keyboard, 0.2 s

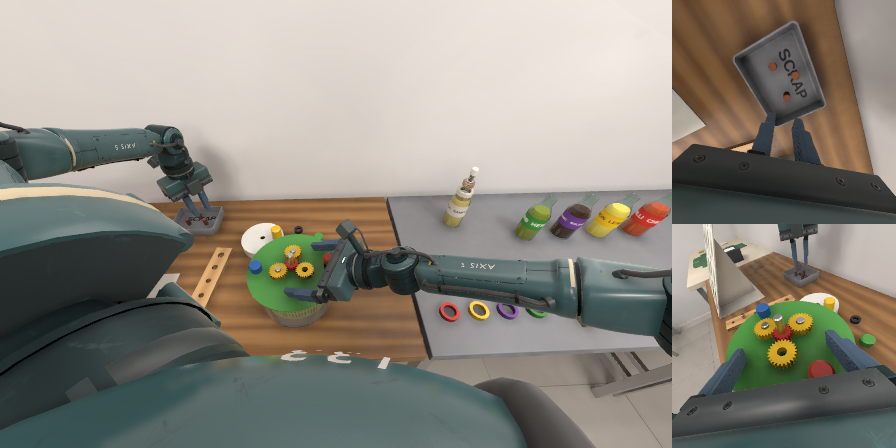R -64 439 300, -82 46 33, 37 -2 93, 110. L -382 481 528, 1 100 1, 60 -1 80, 24. Base. Head 34 46. Camera 1412, 0 72 70, 100 0 0

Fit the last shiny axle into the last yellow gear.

L> d27 r21 s30 q7
